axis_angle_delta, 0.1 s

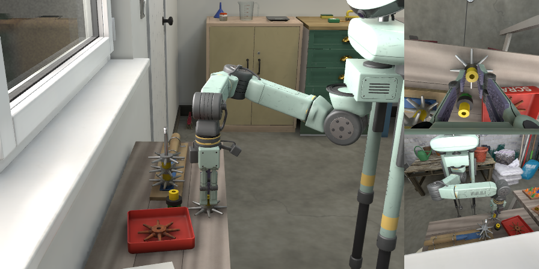R 616 256 45, 0 0 -100, -19 98 0, 23. Base. Camera 521 1411 644, 9 -93 -35, -100 -9 0

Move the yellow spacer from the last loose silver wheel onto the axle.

position: 0.4 -0.3 2.6; gripper: 1.7
